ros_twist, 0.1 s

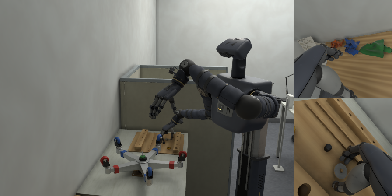R 74 -689 774, 0 0 -100, 95 -31 0, 50, tips 15 14 125, 24 79 125, 6 79 125, -10 41 66, -21 39 59. L 546 95 1280, 0 0 -100, -100 0 0, 96, tips 15 12 123, 21 -106 124, 4 -106 125, -13 -107 122, -28 -104 102. Base. Camera 1134 1150 1672, -42 -87 -26, -90 43 0

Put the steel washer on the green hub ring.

right_twist: {linear: {x: 0.000, y: 0.000, z: 0.000}, angular: {x: 0.00, y: 0.00, z: 0.00}}
right_gripper: {position: 0.040}
right_thumb: {thumb_x: 0.000, thumb_y: 0.000, thumb_z: 0.000}
right_index: {index_x: 0.000, index_y: -0.010, index_z: 0.000}
right_middle: {middle_x: 0.000, middle_y: 0.000, middle_z: 0.000}
right_ring: {ring_x: 0.000, ring_y: 0.000, ring_z: 0.000}
right_little: {little_x: 0.000, little_y: 0.000, little_z: 0.000}
left_twist: {linear: {x: 0.000, y: 0.000, z: 0.000}, angular: {x: 0.00, y: 0.00, z: 0.00}}
left_gripper: {position: 0.096}
left_thumb: {thumb_x: 0.000, thumb_y: 0.000, thumb_z: 0.000}
left_index: {index_x: 0.000, index_y: 0.000, index_z: 0.000}
left_middle: {middle_x: 0.000, middle_y: 0.000, middle_z: 0.000}
left_ring: {ring_x: 0.000, ring_y: 0.000, ring_z: 0.000}
left_little: {little_x: 0.000, little_y: 0.000, little_z: 0.000}
cmd_vel: {linear: {x: 0.000, y: 0.000}, angular: {z: 0.00}}
